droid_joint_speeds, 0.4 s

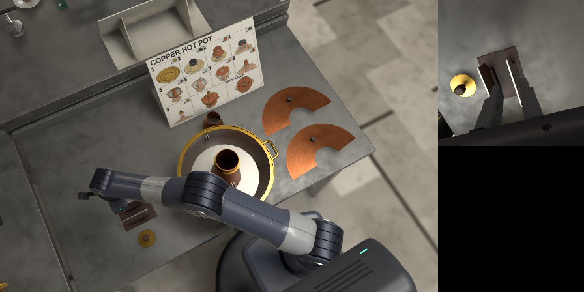R joints -47 67 49 0 64 136, 474 453 871, 0 0 -100, 100 2 0, 24. Torso joints 541. Base. Camera 56 339 2195, 32 -19 -93, -45 -89 3

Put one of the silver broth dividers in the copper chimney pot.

[0.04, 0.06, 0.14, 0.00, -0.20, -0.04, 0.78, 0.000, 0.000, 0.000, 0.000]
